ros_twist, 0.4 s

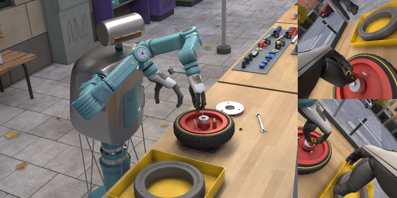R 447 -263 272, -1 0 -100, 100 0 -1, 75, tips 15 2 124, 21 92 125, 4 92 125. L 521 -116 187, 0 0 -100, -71 70 0, 11, tips 15 -31 124, 21 -57 125, 4 -57 126. Base. Camera 1018 -1639 1020, -39 81 -44, 92 39 -8

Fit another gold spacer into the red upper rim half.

right_twist: {linear: {x: 0.000, y: 0.000, z: 0.000}, angular: {x: 0.00, y: 0.00, z: 0.00}}
right_gripper: {position: 0.075}
right_thumb: {thumb_x: 0.000, thumb_y: 0.000, thumb_z: 0.000}
right_index: {index_x: 0.000, index_y: 0.000, index_z: 0.000}
right_middle: {middle_x: 0.000, middle_y: 0.000, middle_z: 0.000}
left_twist: {linear: {x: -0.025, y: -0.038, z: -0.028}, angular: {x: 0.00, y: 0.00, z: -0.07}}
left_gripper: {position: 0.000}
left_thumb: {thumb_x: 0.000, thumb_y: 0.000, thumb_z: 0.000}
left_index: {index_x: 0.000, index_y: 0.000, index_z: 0.000}
left_middle: {middle_x: 0.000, middle_y: 0.000, middle_z: 0.000}
cmd_vel: {linear: {x: 0.000, y: 0.000}, angular: {z: 0.000}}
